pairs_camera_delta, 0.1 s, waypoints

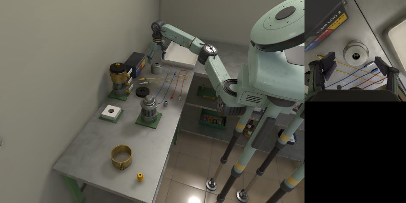R 31 -291 1431, -3 75 66, 82 -36 45, 104. Base. Camera 822, 3 -75 -66

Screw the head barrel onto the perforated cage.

position x=-1 y=+22 z=+20 rotation rx=+0.1 ry=+0.1 rz=+0.1 | base forward=+0 left=+0 turn_left=+0.0
